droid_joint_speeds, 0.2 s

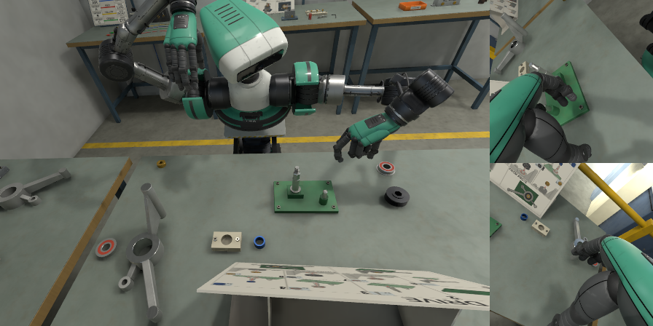R joints 164 40 -73 102 -71 113 -112, 381 -107 314, -1 1 -100, 100 0 -1, 96, tips 15 -12 123, 21 106 124, 4 106 125, -13 107 122, -28 104 102. L joints 116 77 -66 99 130 -98 -53, 469 302 103, 1 -1 -100, -5 100 -1, 64, tips 15 -7 124, 24 -86 126, 6 -87 125, -10 -41 66, -22 -39 60. Torso joints 86. Base. Camera 980 77 573, -72 -11 -69, -6 99 -9

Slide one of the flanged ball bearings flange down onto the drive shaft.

[0.00, 0.00, 0.00, 0.00, 0.00, 0.00, 0.00, 0.00, 0.000, 0.000, 0.000, 0.000, 0.000, 0.000, 0.000, 0.000, 0.000, 0.000, 0.000, 0.000, 0.000, 0.000, 0.000, -0.20, 0.47, 0.03, -0.02, 0.03, -0.14, -0.45, 0.33, 0.000, 0.000, 0.000, 0.000, 0.000, 0.000, 0.000, 0.000, 0.000, 0.000, 0.000, 0.000, 0.000, 0.000, 0.000, 0.000, 0.000, 0.000, 0.00]
